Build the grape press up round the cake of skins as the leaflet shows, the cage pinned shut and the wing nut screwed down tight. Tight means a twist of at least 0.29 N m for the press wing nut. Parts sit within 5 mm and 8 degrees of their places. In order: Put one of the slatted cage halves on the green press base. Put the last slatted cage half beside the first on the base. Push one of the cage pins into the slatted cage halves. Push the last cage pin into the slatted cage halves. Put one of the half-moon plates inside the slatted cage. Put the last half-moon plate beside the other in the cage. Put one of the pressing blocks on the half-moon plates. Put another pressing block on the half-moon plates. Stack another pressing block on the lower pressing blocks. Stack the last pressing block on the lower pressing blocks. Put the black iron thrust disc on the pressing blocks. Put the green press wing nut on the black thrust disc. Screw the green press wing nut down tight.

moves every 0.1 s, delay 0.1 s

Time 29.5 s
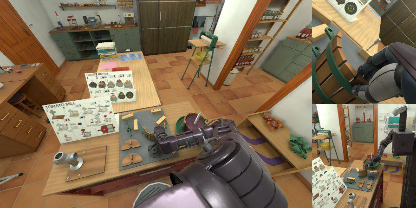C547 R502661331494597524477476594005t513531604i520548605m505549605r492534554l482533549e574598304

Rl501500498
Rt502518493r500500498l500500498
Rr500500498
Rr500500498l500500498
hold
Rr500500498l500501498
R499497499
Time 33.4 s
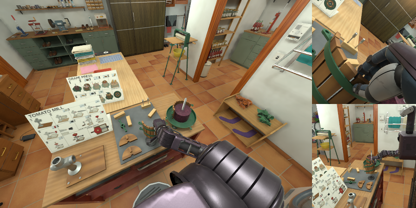C547 R503640332494597524477475594005t513531604i521548605m505549605r492536547l482535543e575614280

hold
hold
Rt503517493m500489494
hold
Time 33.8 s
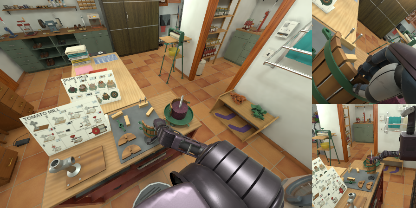C547 R502640331494597523477476594005t513531604i521548605m506549605r492536547l482535543e574614277

hold
hold
hold
hold
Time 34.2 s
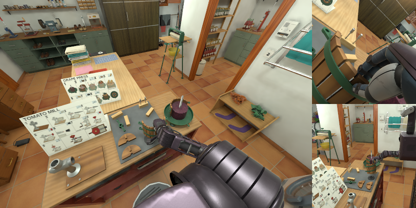C547 R502640332494597524477476594005t514531604i521548605m507549605r492536547l482535543e575614278

R515496504501498500500
R532491508503496501500
R549487512504494501500
R557485515504493501500
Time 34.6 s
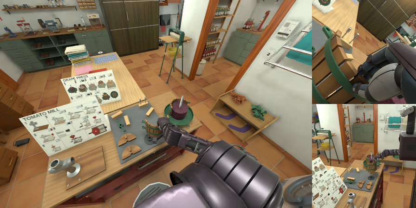C547 R516637336492596526472473592005t514531604i521548605m507549605r492536547l482535543e587603278

R560484516505492501500
R559484517505491502500
R558485517504491501500e528453469
R559487520504492501500e517469468
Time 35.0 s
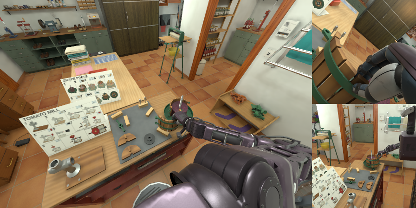C547 R537632342486595529462468587005t514531604i521548605m507549605r492536547l482535543e604578272

R557493527505494501500e509480481
R553500533504496501500e504486499
R541505534503497501500e501491512
R530508530e499493520
